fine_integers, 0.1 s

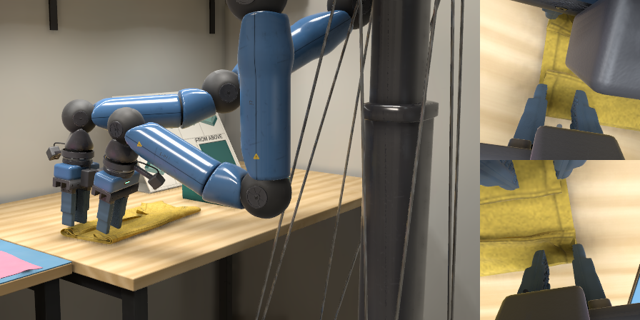R 513 258 38, 6 6 -100, -5 100 5, 29. L 418 250 38, 28 -4 -96, 6 -100 6, 29. Base. Camera -564 1299 414, 52 -84 -17, -85 -53 0
51299,25804,3775,-814,30765,837,2874,41844,25030,3756,30544,1036,4354,2935,0,0,0

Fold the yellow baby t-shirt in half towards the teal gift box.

51310,25815,2841,-819,30718,830,2874,41859,25027,2824,30657,1021,4388,2934,16,5,0
